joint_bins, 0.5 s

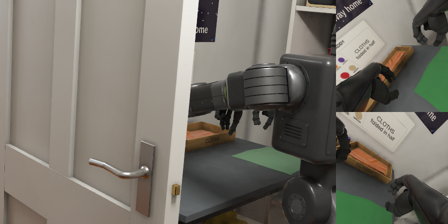R joints 39 30 -13 90 33 -71 5, 616 -298 107, 20 3 -98, 97 13 21, 26, tips 15 26 124, 24 67 125, 6 67 125, -10 40 66, -22 39 60. L joints 75 1 -82 77 26 -75 72, 577 -111 106, 21 -2 -98, -97 13 -21, 26, tips 15 -26 124, 24 -67 126, 7 -68 125, -10 -40 66, -21 -39 60. Torso joints 300. Base. Camera -929 1049 537, 84 -50 -20, -50 -86 8

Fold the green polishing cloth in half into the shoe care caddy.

122 134 131 132 135 125 125 192 128 108 128 128 149 128 128 149 128 128 128 128 128 128 128 126 121 128 127 129 120 132 189 128 148 128 128 108 128 128 108 128 128 128 128 128 128 128 128 128 128 128
